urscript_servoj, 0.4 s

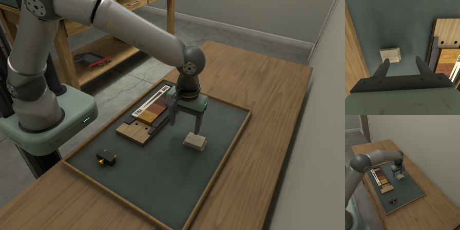R joints -2 31 21 88 -12 63 -70, 576 155 64, -1 0 -100, -100 -8 1, 73. Torso joints 421. Camera 815 -337 578, -38 66 -65, 85 52 3
servoj([-0.0295, 0.5480, 0.3611, 1.5302, -0.2072, 1.1071, -1.2136])
rq_move(86)
set_torso([0.421])

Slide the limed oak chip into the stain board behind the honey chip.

servoj([-0.0395, 0.6499, 0.3548, 1.3681, -0.2286, 1.1612, -1.2578])
